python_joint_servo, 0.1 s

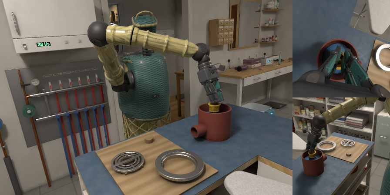R joints 131 18 64 104 104 60 64, 729 102 186, 39 11 -92, 27 -96 0, 12. Torso joints 517. Camera 1431 -457 465, -92 29 -28, 32 94 -8
arm.servo_j([2.281, 0.320, 1.115, 1.822, 1.812, 1.053, 1.124])
arm.gripper.move(0.012)
torso.move(0.517)

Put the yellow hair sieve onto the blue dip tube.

arm.servo_j([2.280, 0.320, 1.114, 1.823, 1.810, 1.052, 1.125])
arm.gripper.move(0.000)
